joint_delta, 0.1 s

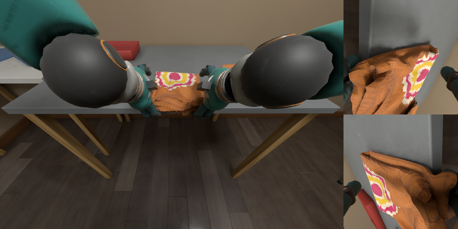R joints 67 46 -89 117 8 -73 -68, 487 -88 837, 76 12 -64, -65 14 -75, 109, tips 0 -64 146, 12 62 147, -12 62 147. L joints 105 27 -131 115 -162 66 157, 486 61 841, 77 -10 -63, 64 16 75, 110, tips 0 64 145, 12 -63 146, -12 -63 147. Torso joints 487. Base. Head 0 45. Camera 190 0 1046, 71 0 -71, 0 -100 0

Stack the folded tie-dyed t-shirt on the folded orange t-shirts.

R506504504508509495497499t500500500i500500500m500500500 L497514516508504504480499t500499500i500500500m500500500 B500500500
